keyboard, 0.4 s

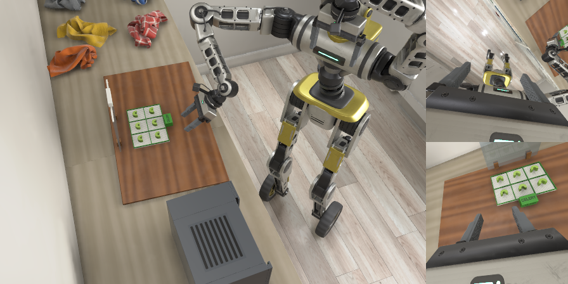R -105 1223 1090, -74 66 -16, -21 0 98, 64. L 321 766 929, 0 100 0, -78 0 62, 110. Base. Camera 1330, 0 78 63, 100 0 0

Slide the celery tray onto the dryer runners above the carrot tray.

R> a57 f10 w64 q2 j1
